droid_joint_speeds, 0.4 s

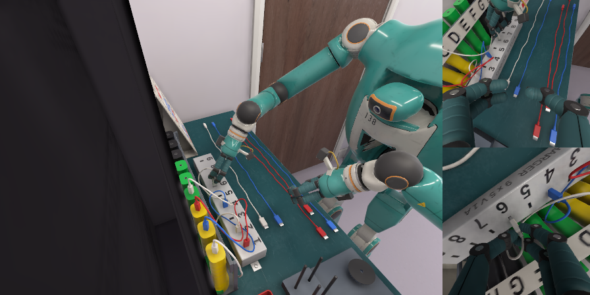R joints 43 35 -25 93 31 -74 -21, 610 -209 85, 61 10 -79, 40 82 41, 0, tips 0 -5 144, 12 12 146, -12 1 145. L joints 43 30 -29 112 56 -77 65, 464 1 150, 30 -62 -72, -95 -21 -21, 25, tips 0 21 129, 12 -20 131, -12 -21 131. Torso joints 484. Base. Camera 808 253 633, -34 -68 -65, -88 47 -4

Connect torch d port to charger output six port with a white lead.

[-0.02, -0.01, -0.01, -0.02, -0.01, 0.04, -0.01, 1.00, 0.000, 0.003, -0.002, 0.000, -0.004, 0.000, 0.000, -0.003, -0.002, 0.00, 0.00, 0.00, 0.00, 0.00, 0.00, 0.00, 0.81, 0.000, 0.000, 0.000, 0.000, 0.000, 0.000, 0.000, 0.000, 0.000, 0.000, 0.000, 0.000, 0.000]
